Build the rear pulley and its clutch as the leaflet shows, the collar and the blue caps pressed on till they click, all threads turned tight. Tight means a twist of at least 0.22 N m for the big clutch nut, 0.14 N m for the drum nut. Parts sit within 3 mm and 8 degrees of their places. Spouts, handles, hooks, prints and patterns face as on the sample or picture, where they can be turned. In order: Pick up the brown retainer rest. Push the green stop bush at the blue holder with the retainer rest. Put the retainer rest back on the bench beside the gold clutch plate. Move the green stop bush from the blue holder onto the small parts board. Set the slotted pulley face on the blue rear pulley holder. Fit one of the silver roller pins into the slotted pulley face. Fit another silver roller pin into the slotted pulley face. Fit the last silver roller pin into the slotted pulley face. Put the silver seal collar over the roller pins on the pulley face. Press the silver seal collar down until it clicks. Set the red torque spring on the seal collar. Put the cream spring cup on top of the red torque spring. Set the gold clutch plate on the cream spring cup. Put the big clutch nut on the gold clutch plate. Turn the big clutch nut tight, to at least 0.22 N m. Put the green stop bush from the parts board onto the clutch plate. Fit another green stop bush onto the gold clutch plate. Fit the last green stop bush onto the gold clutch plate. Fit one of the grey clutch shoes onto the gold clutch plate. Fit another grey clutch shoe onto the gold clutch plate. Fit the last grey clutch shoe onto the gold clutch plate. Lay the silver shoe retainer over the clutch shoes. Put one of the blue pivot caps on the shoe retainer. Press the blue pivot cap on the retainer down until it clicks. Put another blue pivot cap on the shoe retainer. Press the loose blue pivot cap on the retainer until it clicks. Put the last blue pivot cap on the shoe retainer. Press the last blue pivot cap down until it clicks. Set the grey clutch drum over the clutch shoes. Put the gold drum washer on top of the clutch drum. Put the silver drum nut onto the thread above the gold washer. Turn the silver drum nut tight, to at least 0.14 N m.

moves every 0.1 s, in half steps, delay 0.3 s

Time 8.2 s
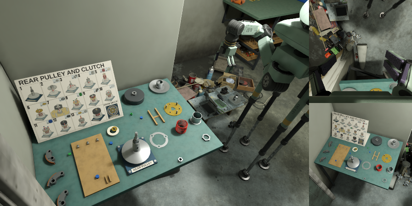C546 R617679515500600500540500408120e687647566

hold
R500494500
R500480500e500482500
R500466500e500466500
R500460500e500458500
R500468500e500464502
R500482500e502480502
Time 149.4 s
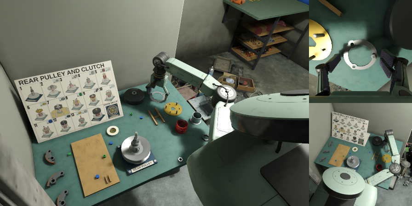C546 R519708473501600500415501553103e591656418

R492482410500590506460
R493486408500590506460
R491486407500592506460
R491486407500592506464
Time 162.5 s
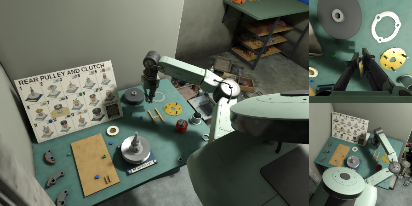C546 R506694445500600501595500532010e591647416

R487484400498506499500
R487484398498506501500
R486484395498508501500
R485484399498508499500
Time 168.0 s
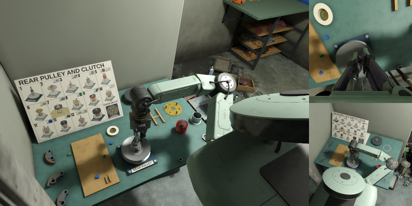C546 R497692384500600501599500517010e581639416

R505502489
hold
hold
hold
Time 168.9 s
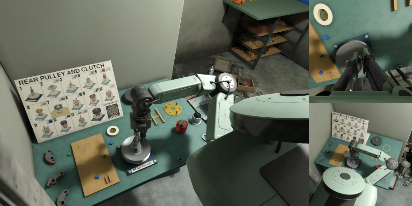C546 R497691384499600501599501517010e582639416

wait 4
R509502486
R509502484
hold
R511502485
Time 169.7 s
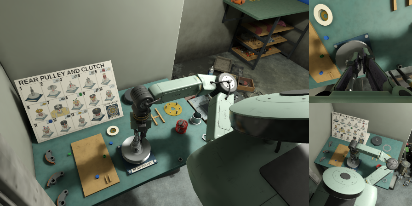C546 R498691384499600502599501516010e582639416

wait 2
R507504485
hold
R504504489
R501504490
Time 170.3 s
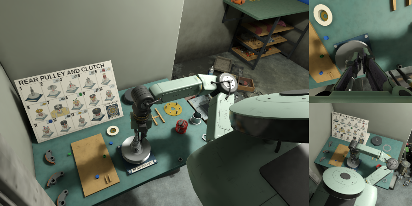C546 R498691384499600501599501516010e582639415

hold
R499504491
R496504493
R495504494
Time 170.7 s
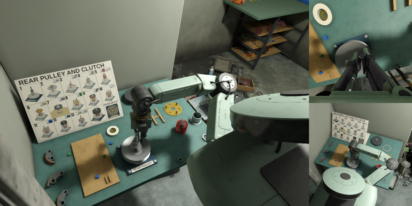C546 R498691384500600501599500517010e582639416

R495502496
R494502498
R498502501
R500500506
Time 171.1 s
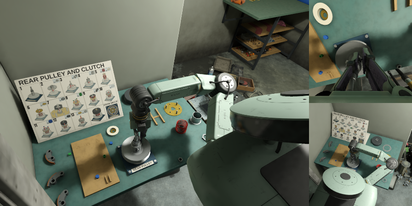C546 R497692384500600500598500518010e581639416

R505500512
R508498515
R507496512
R506492508
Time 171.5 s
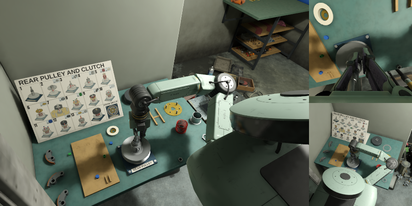C546 R497692385500600500598500518010e582640416

hold
R501498502
hold
hold
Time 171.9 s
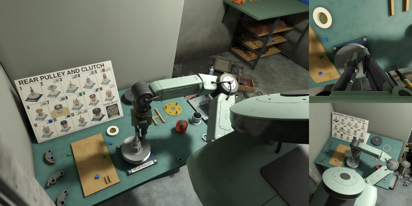C546 R498690387500600500598500518010e584640416

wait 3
R496486499500494500500
R492472500500482500500
R481460500500460500500
R473460500500440500500
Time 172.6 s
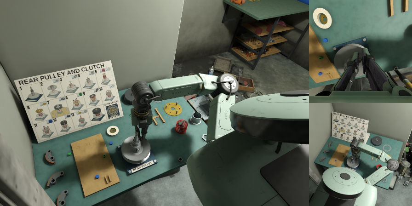C546 R498690387500600500598500519010e583639415

R465474500500424500500
R462496501501416498500e453506509
R460510502500408500500e454508507
R460518500500410500500e463506505
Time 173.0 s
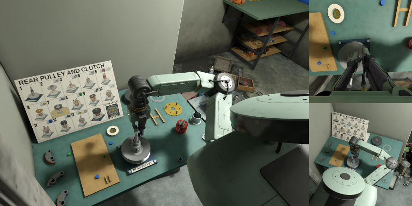C546 R494682387500600500586500552010e576641417

R460520500499410502500e463508503
R458520500499408502500
R458522500499408502500e463512503
R462522501502412501500e466502500
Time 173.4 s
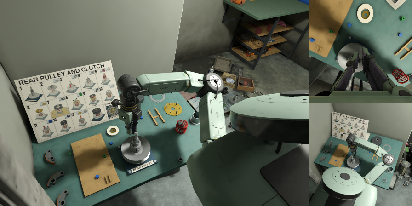C546 R485684388501600500534499594010e566642418

R460520500502410501500e461522505
R458522500499408502500e462514501
R460522502498410499500e470500497
R460520502500410500500e465514500
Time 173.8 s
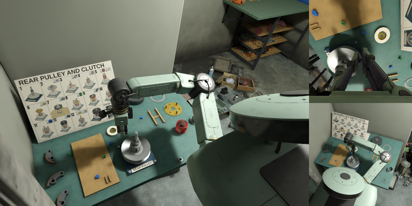C546 R476689388501600501466499594010e557646419

R460520500499408502500e462528501
R460522500499408502500e460534500
R460522500500410500500e463520497
R460522500500410500500e467496492
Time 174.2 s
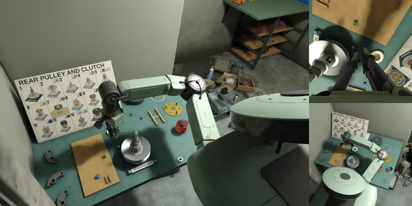C546 R467694388501600500414500550010e549649419

R460520500500408500500e469500493
R460520500499410502500e466516494
R462524501499416502500e468524494
R468526501499428502500
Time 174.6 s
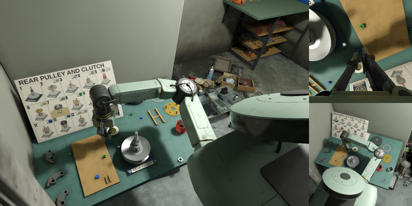C546 R458699388501600500401501484010e540651418

R479524500500452500500
R487522500502474501500
R496516501502490501500
R500508500
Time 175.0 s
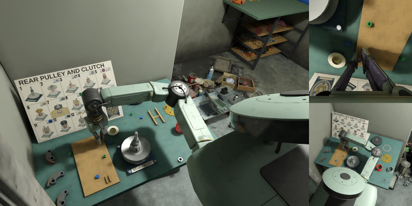C546 R450704388501600500427500432010e534656417

hold
hold
hold
R500500500500500500511
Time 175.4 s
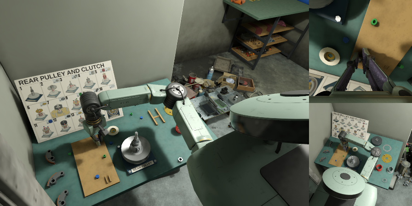C546 R449707388500600501432501427010e534657417

hold
hold
hold
hold
hold
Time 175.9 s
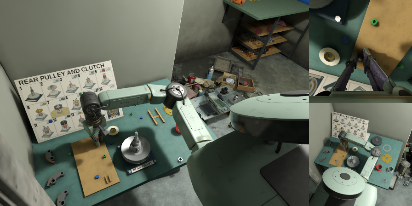C546 R449707388500600501432501427021e534657417

R500496500
R500490500
R500482500
R500476500
R500476500
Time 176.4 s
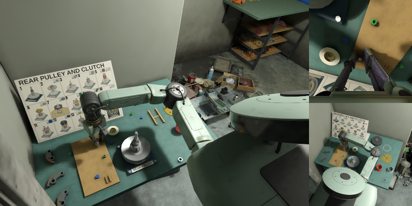C546 R449706388500600501432501427021e534657417

R500482500
R500488500
hold
hold
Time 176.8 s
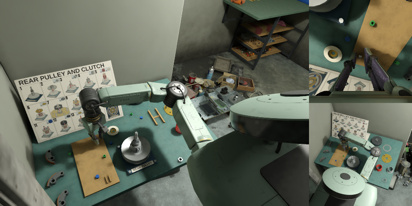C546 R449701388500600501432501427021e534654416

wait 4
R507488498500502500500
R516472496500508500540
R536452492500520500540e535448500
R554436487500530500540e552432499
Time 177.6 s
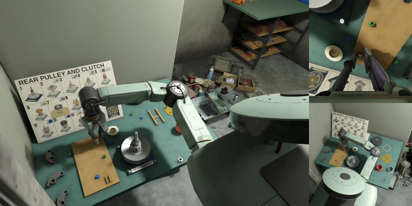C546 R449700388501600501432501427021e534653416

R570426484498538499540e563442500
R574426483498542499500e563452498
R577422482498544499500e567448493
R577424480498542499500e562462494
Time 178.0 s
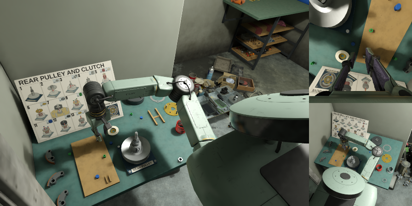C546 R459689386500600501420501439036e544642416

R581430481498544499500e564470495
R583444482499546498500e570468490
R579474480499546498500
R570508484499540498500
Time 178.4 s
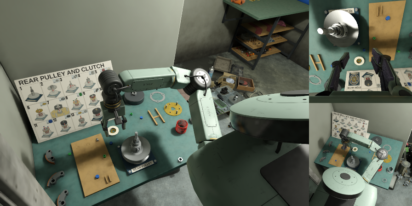C546 R476672382499600500405499468065e559633415

R552542489498528499500
R530564492498516499500
R511570497499508498500
R504566499
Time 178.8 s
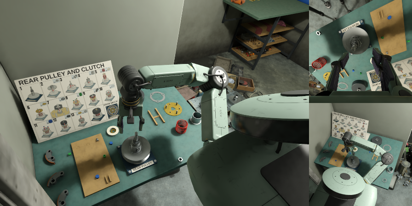C546 R492669378500600500400500499065e574630413

R502562501500500500500
R500556500
R500542500
R498526499
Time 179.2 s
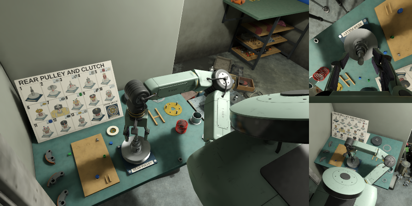C546 R494684377500600500400501505065e576636416

R500512500
hold
R500500500
hold
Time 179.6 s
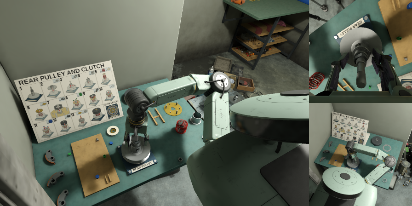C546 R494692377500600500400500504065e575639417

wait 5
R500500500500500500474
hold
hold
hold
hold
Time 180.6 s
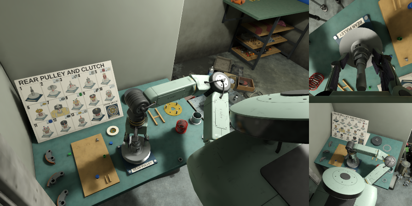C546 R494692377500600500400500504064e575639417

hold
hold
hold
R502502501500500500493
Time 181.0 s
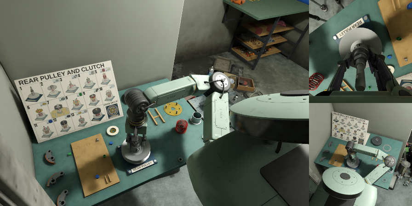C546 R494692377500600500400500504043e575639417

R502502501500500500504
R502502501500500500519
hold
hold
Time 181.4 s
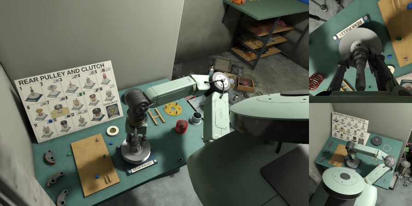C546 R494692377500600500400500504043e575639417

hold
hold
hold
hold
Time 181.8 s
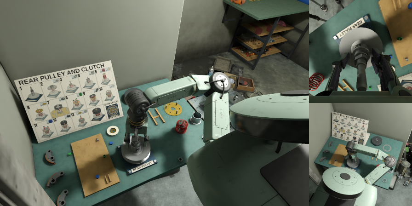C546 R494692377500600500400500504063e576639417

hold
R500500500500510500500
R500500500500520500500
R501500498500534500500
R501500496500550500500e498504501
R499500496500556500500
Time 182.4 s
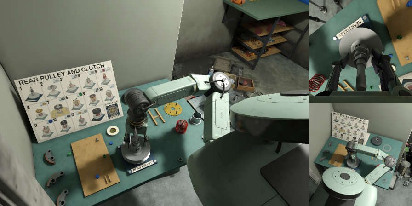C546 R494692377500600500401500512063e576638416

R499500498500560500500e499490496
R501498498501562498500e496502501
R501500496500560500500e496502501
R499500498500560500500e498496499
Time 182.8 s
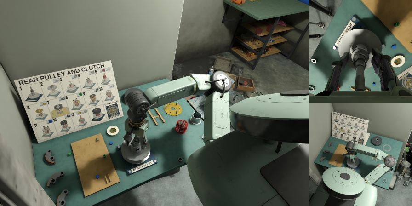C546 R494693377500600500414500551063e576637416

R501500498500554500500e495508503
R501500498500540500500
R500500500500524500500
R501500498500512500500
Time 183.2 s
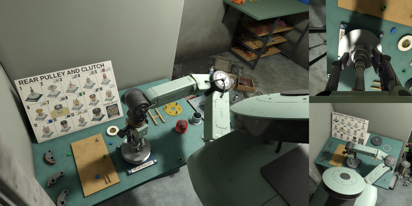C546 R494692376500600500444500583063e575638416

hold
hold
hold
hold
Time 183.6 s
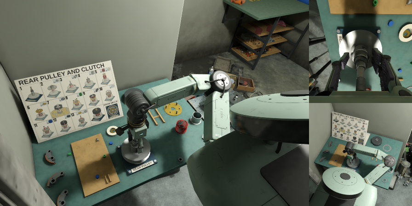C546 R494692376500600500454500589063e575637416

hold
hold
R500500500500500500476
hold
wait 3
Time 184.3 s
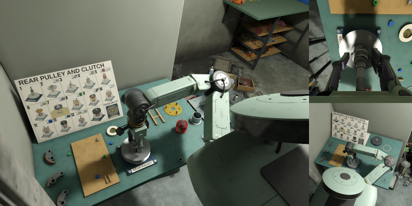C546 R494692376500600500454500589055e575637416

hold
R500502500
hold
R500502500500498500493
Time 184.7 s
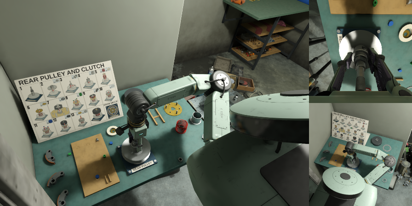C546 R494692376500600500454500589043e575637416

R500502500500492500504
R500502500500488500500
R500502500498486499500
R500502500498490499500
hold
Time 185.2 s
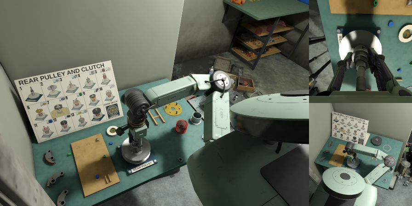C546 R494692376499600501451499587043e575637416

R500502500501498498515
hold
hold
hold
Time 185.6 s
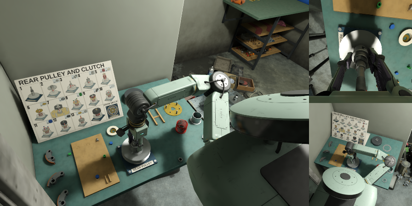C546 R494692376500600500446500584044e575638417

hold
hold
hold
hold
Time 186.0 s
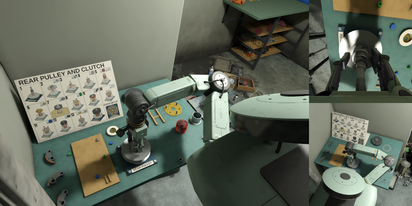C546 R494693376500600500446500584059e575638417

hold
R500486500
R500468500
R500444500
R500426500
R500414500
R498414501500498500500
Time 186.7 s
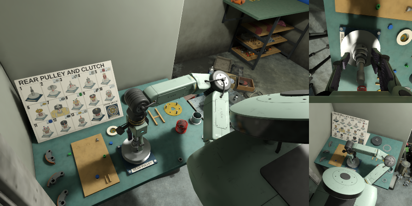C546 R494686376500600500446500584059e575635415

R486430504500484500500
R472448508500466500465
R452474513500442500500
R436500518500422500500
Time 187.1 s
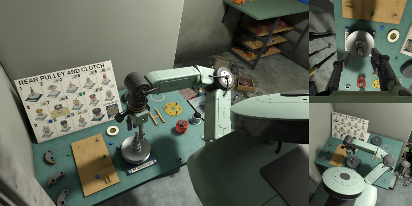C546 R493668376500600500442499581059e573629413

R429528520500414500500e423546518
R429548520500412500500e436534510
R427566519502410501500e446528504
R429576520501412502500e453528502
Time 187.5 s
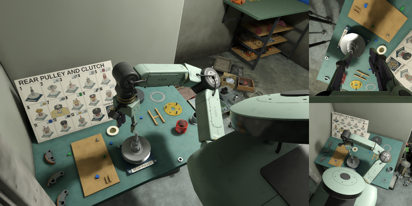C546 R481667380500600500408500540040e558636416

R427584519499410502500e448544505
R427584519499410502500e452532500
R431580519501414502500e453528496
R438572519501422502500
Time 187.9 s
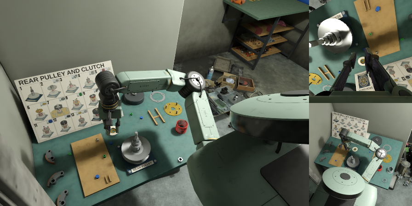C546 R465682384501600499404500474024e546643417

R450558514501438502500
R468538509501460502500
R486516504501482502500
hold
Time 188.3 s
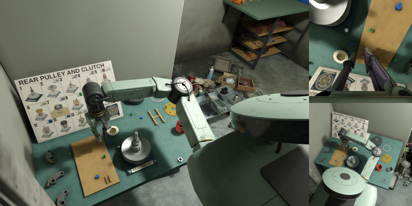C546 R451698388501600499434500425024e536651416

hold
hold
hold
hold
hold
